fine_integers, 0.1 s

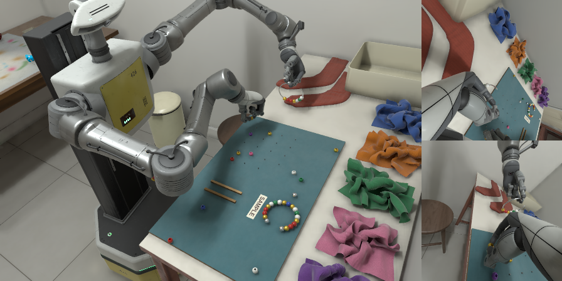R 508 179 41, 2 1 -100, 54 84 2, 0, tips 18 40 122, 19 63 124, 7 47 71, -11 44 63. L 603 308 139, 1 -98 -17, -58 -14 80, 1, tips 17 -39 134, 17 -63 135, 7 -49 68, -11 -47 60. Camera 888 -717 786, -41 64 -65, 89 45 -11
50768,17888,4095,8749,30003,316,0,1799,4031,12204,1867,6336,12361,686,4691,7142,-1054,4409,6349,60325,30790,13903,16836,-5380,4600,129,1659,-3862,13404,1720,-6309,13538,708,-4912,6753,-1115,-4690,6039

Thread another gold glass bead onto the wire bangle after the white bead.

52876,18961,7199,8563,29312,1052,0,1830,4708,11926,1996,5593,12018,686,4741,6851,-1054,4479,6096,60316,30802,13910,16837,-5382,4602,0,2459,-5361,12904,1996,-4622,12843,703,-4920,6754,-1114,-4698,6041
